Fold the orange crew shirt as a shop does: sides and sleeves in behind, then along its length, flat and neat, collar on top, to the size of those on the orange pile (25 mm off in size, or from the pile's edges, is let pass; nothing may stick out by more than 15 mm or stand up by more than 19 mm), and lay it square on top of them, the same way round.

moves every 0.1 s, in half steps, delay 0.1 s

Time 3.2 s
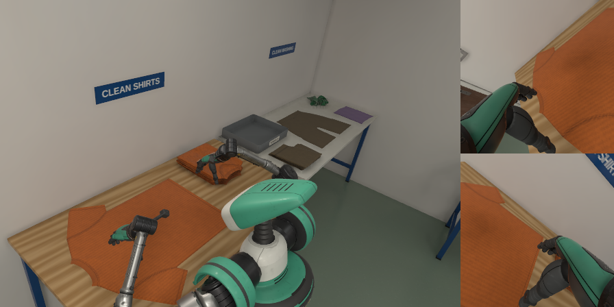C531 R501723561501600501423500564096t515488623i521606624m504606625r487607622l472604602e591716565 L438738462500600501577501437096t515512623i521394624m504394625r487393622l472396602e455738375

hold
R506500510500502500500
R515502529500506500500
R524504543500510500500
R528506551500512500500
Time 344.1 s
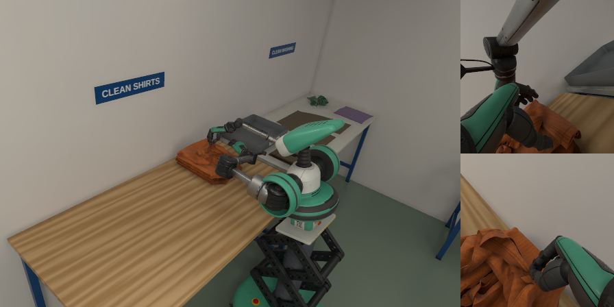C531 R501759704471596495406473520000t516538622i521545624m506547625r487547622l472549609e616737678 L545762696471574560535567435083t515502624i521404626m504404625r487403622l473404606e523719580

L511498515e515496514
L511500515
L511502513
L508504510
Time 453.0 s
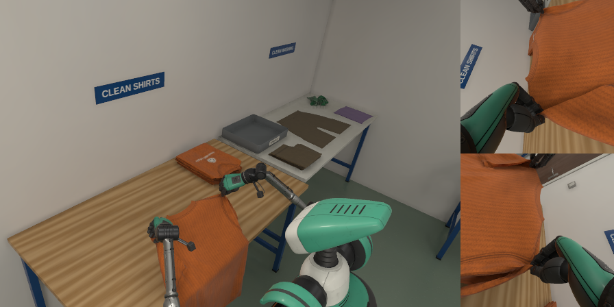C531 R522744560475588541407489466000t515543625i521555627m505543623r488547622l472549610e626748542 L458743482455588517484510402000t514462625i520448626m504450627r488453622l473451610e495732375

B542500499
B542500500
B543500499
B543500500
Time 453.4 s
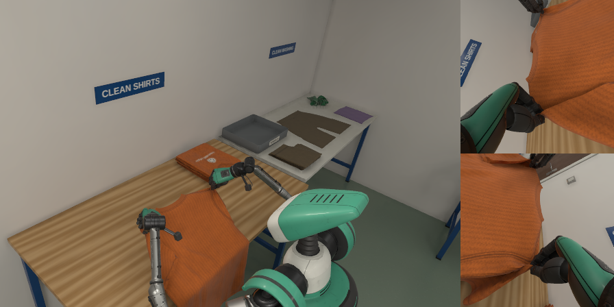C531 R509744571475588541407489466000t515543625i521555627m505543623r488547622l472549610e613748553 L445743493455588517484510402000t514462625i520448626m504450627r488453622l473451610e483732386

B543500499
B542500499
B542500499
B541500500
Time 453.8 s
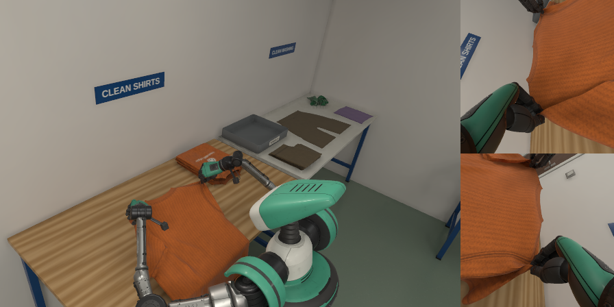C531 R496744582475588541407489466000t515543625i521555627m505543623r488547622l472549610e600748563 L432743504455588517483510402000t514462625i520448626m504450627r488453622l473451610e469732397

B539500500
B537500500
B536500499
B534500499
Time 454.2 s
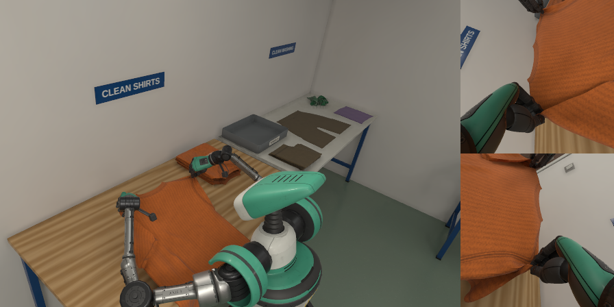C531 R484744592475588541407489466000t515543625i521555627m505543623r488547622l472549610e587748574 L419743515455588517483510402000t514462625i520448626m504450627r488453622l473451610e457732407

B531500500
B529500500
B526500500
B523500499
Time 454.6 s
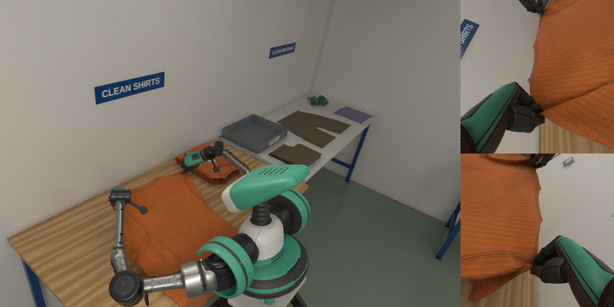C531 R474744600475588541407489466000t515543625i521555627m505543623r488547622l472549610e577748582 L410743523455588517483510402000t514462625i520448626m504450627r488453622l473451610e447732415

B520500500
B517500500
B513500500
B510500500
